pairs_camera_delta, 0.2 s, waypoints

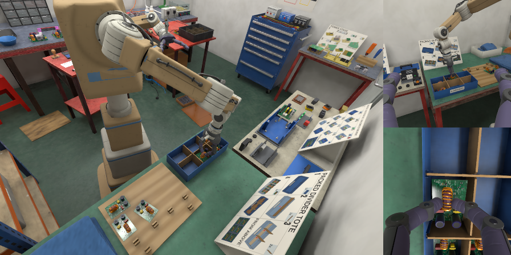R 64 123 925, -26 76 60, -69 -58 44, 10, tips 0 -14 145, 0 13 146. L -91 -428 1009, 42 72 -54, -90 24 -37, 126, tips 0 75 146, 0 -74 147. Base. Camera 812, 12 -70 -71

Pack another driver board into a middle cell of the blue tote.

R: position x=-1 y=+8 z=+8 rotation rx=+0.0 ry=+1.1 rz=-0.4 grip=-10 thumb thumb_x=+0 thumb_y=+15 thumb_z=-7 index index_x=+0 index_y=-22 index_z=-11 | L: position x=+0 y=+0 z=+0 rotation rx=+0.0 ry=+0.0 rz=+0.0 | base forward=+0 left=+0 turn_left=+0.0
